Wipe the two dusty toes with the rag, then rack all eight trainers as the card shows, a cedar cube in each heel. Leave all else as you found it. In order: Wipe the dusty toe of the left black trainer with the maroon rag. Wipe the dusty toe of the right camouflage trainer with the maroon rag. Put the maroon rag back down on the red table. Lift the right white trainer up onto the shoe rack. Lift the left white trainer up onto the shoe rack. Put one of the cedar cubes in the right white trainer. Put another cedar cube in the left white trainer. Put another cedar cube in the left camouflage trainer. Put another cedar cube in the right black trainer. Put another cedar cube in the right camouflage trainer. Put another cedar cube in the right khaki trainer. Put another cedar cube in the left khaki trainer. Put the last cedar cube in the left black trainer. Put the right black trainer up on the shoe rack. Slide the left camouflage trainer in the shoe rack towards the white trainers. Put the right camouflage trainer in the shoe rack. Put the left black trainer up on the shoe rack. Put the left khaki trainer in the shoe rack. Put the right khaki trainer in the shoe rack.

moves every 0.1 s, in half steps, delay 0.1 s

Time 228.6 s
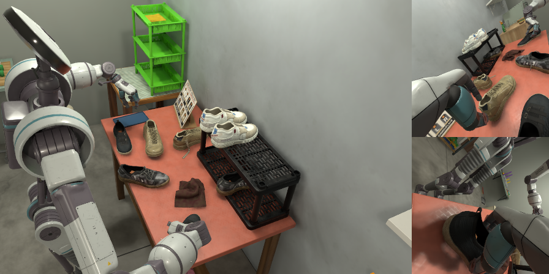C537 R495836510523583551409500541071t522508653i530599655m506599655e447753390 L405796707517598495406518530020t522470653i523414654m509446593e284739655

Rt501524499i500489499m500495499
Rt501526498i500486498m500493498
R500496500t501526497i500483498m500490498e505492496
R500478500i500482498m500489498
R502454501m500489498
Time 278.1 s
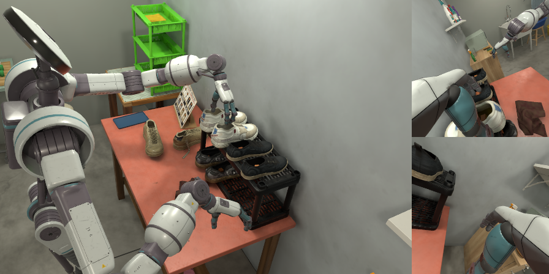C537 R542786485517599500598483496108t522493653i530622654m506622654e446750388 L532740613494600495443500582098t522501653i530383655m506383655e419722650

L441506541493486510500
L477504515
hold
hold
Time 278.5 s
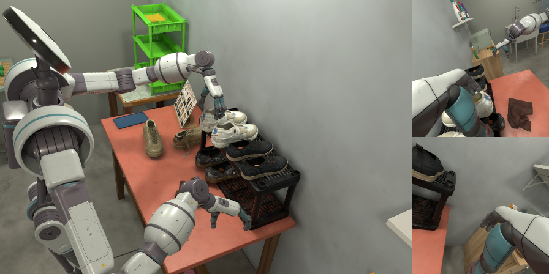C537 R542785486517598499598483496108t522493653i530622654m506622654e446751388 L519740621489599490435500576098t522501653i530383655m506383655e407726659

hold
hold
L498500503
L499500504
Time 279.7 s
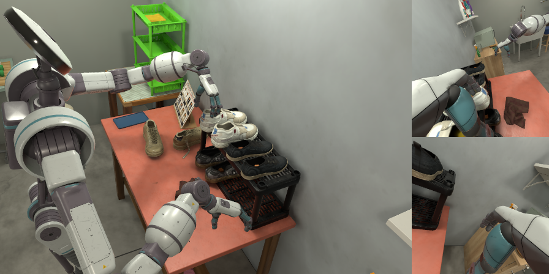C537 R542786485517599500598483496108t522493653i530622654m506622654e447751388 L510741628487598486428500570098t522501653i530383655m506383655e400728662

L410526573487474511500
L414530571487474511500e391512535
L417534573486474509500e392508530
L418538576487474508500
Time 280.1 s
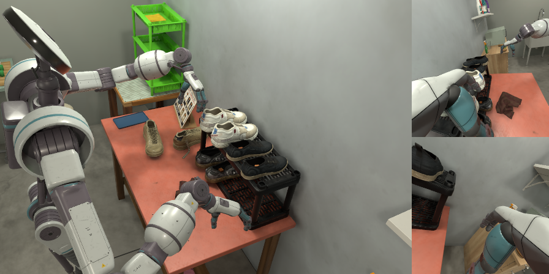C537 R542785485517599500598483496108t522493653i530622654m506622654e446750388 L494746641484596476418500557098t522501653i530383655m506383655e378732671

L418544579487474508500
L421546579487474508500
L427548578485472507500
L429554577485472507500
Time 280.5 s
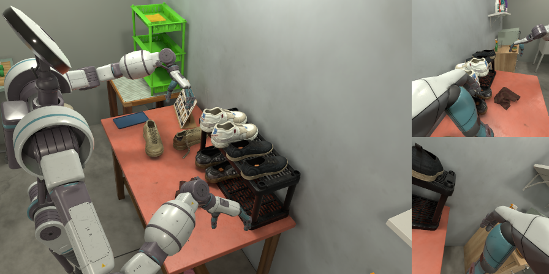C537 R542785485517598500598483496108t522493653i530622654m506622654e446750388 L477754656485592465408501540098t522501653i530383655m506383655e356733675

L431558578485474504500
L434558578485474504500e417494502
L434562578485474504500
L437564578486474502500
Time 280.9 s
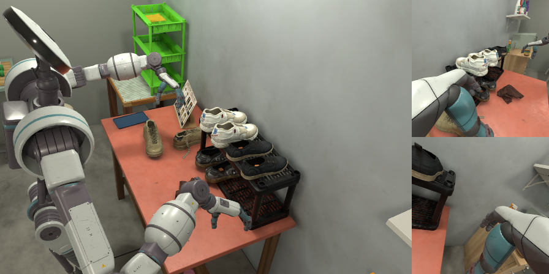C537 R542786485517599500598483496108t522493653i530622654m506622654e446750388 L462766674491587451402501519098t522501653i530383655m506383655e337734675

L439568577486474502500
L439568577487474501500
L440570575487474501500
L443574575487476501500
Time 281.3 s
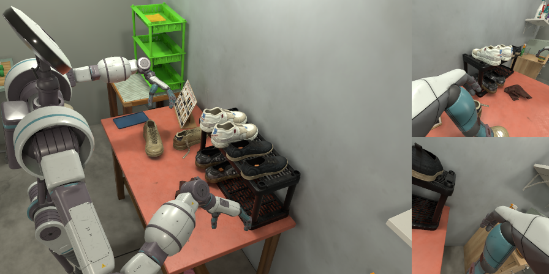C537 R542785485517599500598483496108t522493653i530622654m506622654e446750388 L450780689500581441400501501098t522501653i530383655m506383655e324734674

L446578572487478501500e477514488
L447580570488478499500e484518488
L448582569488478499500e491524486
L453586562490478497500
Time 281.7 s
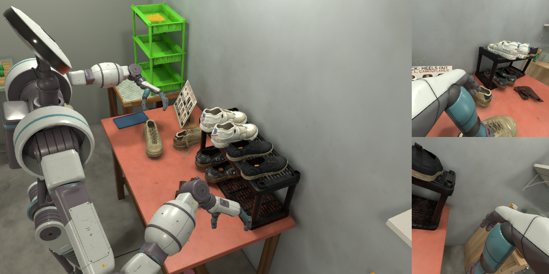C537 R542785485517599500598483496108t522493653i530622654m506622654e446750388 L439795704511575435401501484098t522501653i530383655m506383655e319737671

L459588550491480499500
L467588535493484500500
L482570514496488499500
L495552496496492499500
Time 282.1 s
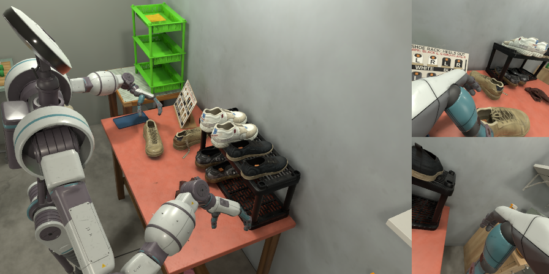C537 R542785485517598500598483496108t522493653i530622654m506622654e447751388 L432810713520571432404500472098t522501653i530383655m506383655e320745667

L501528491
L501510496
hold
hold
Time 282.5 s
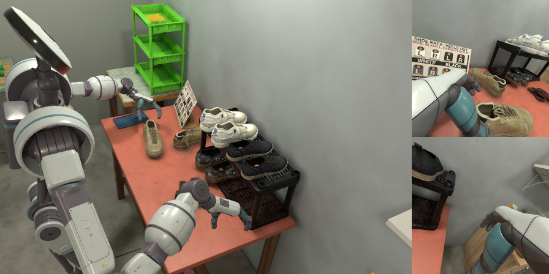C537 R542785485517598499598483496108t522493653i530622654m506622654e447751388 L431817712523569431405500469098t522501653i530383655m506383655e321749665

hold
hold
L501500498
L502500497
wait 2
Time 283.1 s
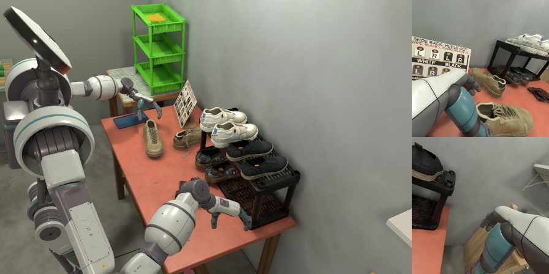C537 R542785485517599499598483496108t522493653i530622654m506622654e447751388 L431817712522569431405500469098t522501653i530383655m506383655e321749665

hold
L506516485
L512534467
L516554447e493522483
L518556441
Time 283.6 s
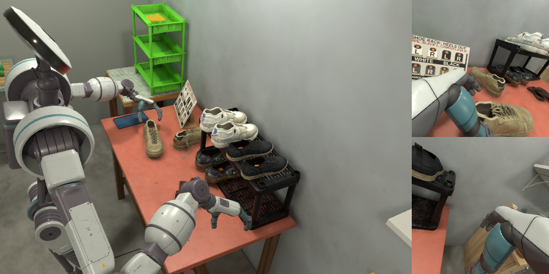C537 R542785485517598499598483496108t522493653i530622654m506622654e447751388 L432819710522569431405500469098t522501653i530383655m506383655e321750664

L518552448
L513544458t500497500i500501500m500502500
L512532469t500493500i500504500m500505500
L508522479
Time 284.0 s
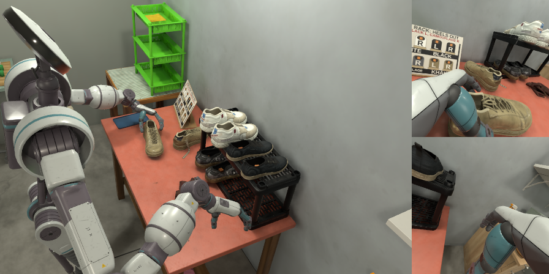C537 R542786485517599499598483496108t522493653i530622654m506622654e446751388 L436831698522569431405500469097t522501653i530383655m506383655e320755660

L504512488t500494500i500505500m500505500
Lt500499500i500505500m500505500
Lm500505500
Li500505500m500505500
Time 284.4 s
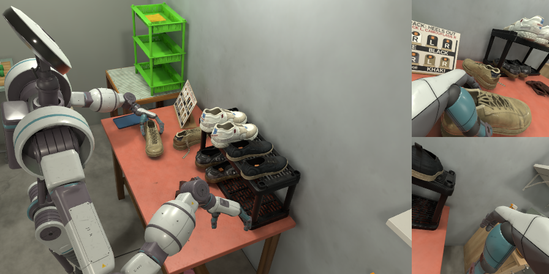C537 R542785485517599499598483496108t522493653i530622654m506622654e447751388 L437834695522569431405500469086t522495653i530387655m506389655e320757659

L500502500i500505500m500505500
Li500505500m500505500
Li500505500m500505500
Li500505500m500500499
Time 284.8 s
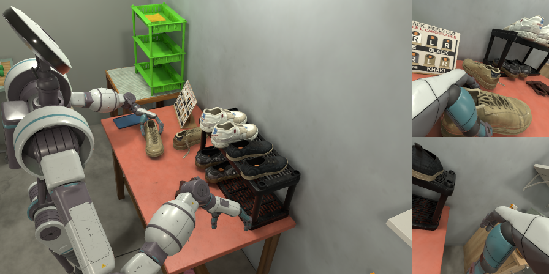C537 R542785485517599499598483496108t522493653i530622654m506622654e446750388 L437834695522569431405500469081t522495653i530394655m506395655e320757659

Li500505500m500499500
Li499500500
Lt500484500i500508499m500505499
Lt501469498i499517498m500511498
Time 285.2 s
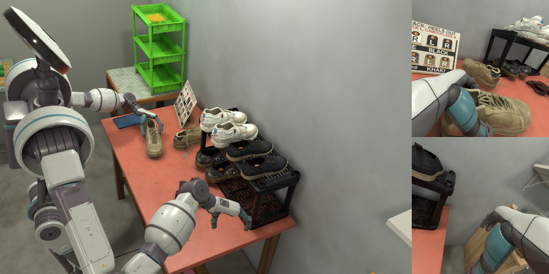C537 R542785485517599499598483496108t522493653i530622654m506622654e446750388 L437834695522569431405500469079t522496653i530398655m506395654e320757659

L500496500t502458495i500525496m500514497
L500478500t502461495
L502454497t502461494i500527496m501516498
L514430481501492498500e449460515
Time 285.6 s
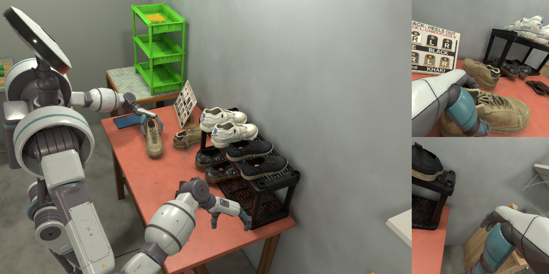C537 R542786485517599499598483496108t522493653i530622654m506622654e447751388 L437834695522569431405500469070t521489653i530399654m505398654e319757659

L526422457501482498500t505463494
L536424433500476500500m500511498
L546428420498472499500
L551438416498470499500
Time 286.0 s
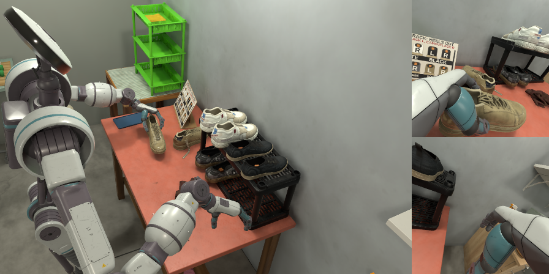C537 R542785485517599499598483496108t522493653i530622654m506622654e447751388 L442819688529570435409500460059t519484653i530405655m506404654e308748662

L551450416498470499500
L541462433498474499500t507463491i499528493m500516497e495430534
L530474452498482499500e506444529
L522482466498486499500t507464491i500528493m500515498
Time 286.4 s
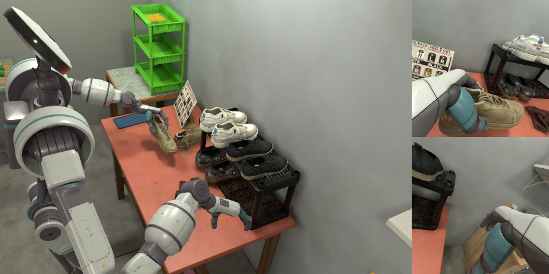C537 R542785485517598499598483496108t522493653i530622654m506622654e447751388 L452809672541570442419500442053t520480653i530407655m506406653e302734668

L520484465498488499500
L520480465498488499500e499516492
L523482458497488498500e489558467
L528484451498482499500e485600442
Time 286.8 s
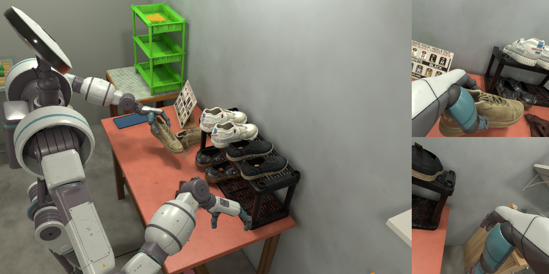C537 R542785485517599499598483496108t522493653i530622654m506622654e447751388 L456806666546570446423500436047t521478653i530410654m505411653e303730670

L533480445498478499500
L536478440500474500500e505618425
L547474428500470500500t505466491m501508498e525614424
L558476413501464498500e549608429
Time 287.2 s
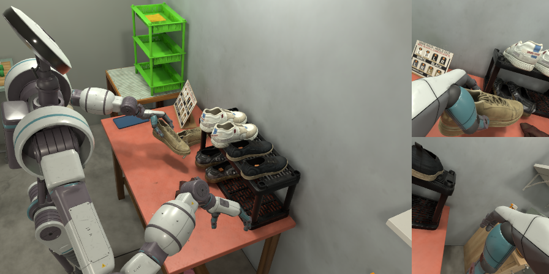C537 R542785485517599499598483496108t522493653i530622654m506622654e446751388 L463802654554570452434500425045t522477653i530411654m505412653e302752657

L565478404500460497500e570600434
L567482400498460499500e588588443
L567484400500462500500e601590432
L568490403500462500500e610598407
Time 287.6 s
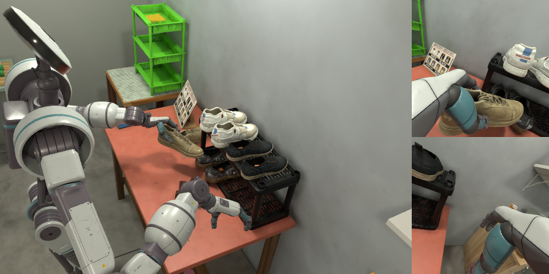C537 R542785485517598499598483496108t522493653i530622654m506622654e447751388 L476797637565569468456500410045t521477653i531411654m506412653e314772644

L568498403500462500500e616600381
L569500402500464500500e619590369
L570506400500464500500e623574364
L573512400500464500500e625558361
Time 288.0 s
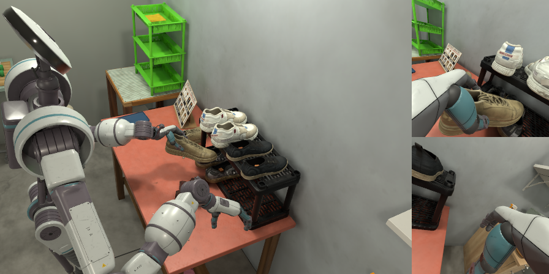C537 R542785485517598499598483496108t522493653i530622654m506622654e447751388 L489796619571569487481500402045t521477653i531411654m506412653e337791622

L577514400500464500500e630534385
R500500500 L580516400500464500500e636506425
L581520405500464500500e634494431
L582524411500466500500e626490411
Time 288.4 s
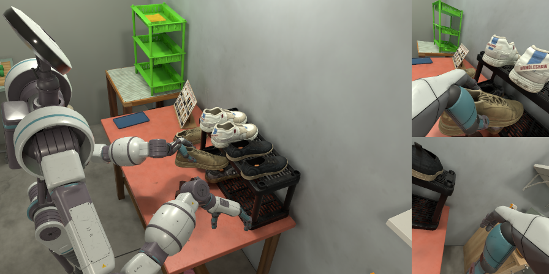C537 R542786485517599499598483496108t522493653i530622654m506622654e447751388 L504799600572569505508500400045t521477653i531411654m506412653e362799599

L580532413499470502500t507466491m500508498e615488393
L583532417500472500500e617474410
L582534431500474500500e622456455
L579536449500476500500e621442489
